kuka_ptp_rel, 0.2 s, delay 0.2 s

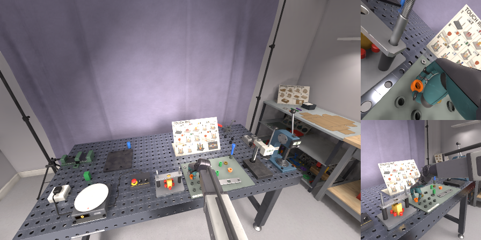R joints 5 78 143 16 -44 -26, 760 -10 881, -1 0 -100, 97 23 -1, 25, tips 15 24 122, 23 65 123, 7 63 123, -8 31 74, -17 31 66. Torso joints 712. Base. Camera 45 160 1720, 88 -11 -47, -12 -99 0

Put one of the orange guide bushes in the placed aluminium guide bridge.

PTP_REL {A1 -0.02, A2 0.17, A3 -0.7, A4 -0.07, A5 -0.16, A6 0.10}
GRIP(9.6)
SET_ring({ring_x 0.2, ring_y -0.9, ring_z -2.9})
SET_little({little_x 0.4, little_y 0.0, little_z -2.8})
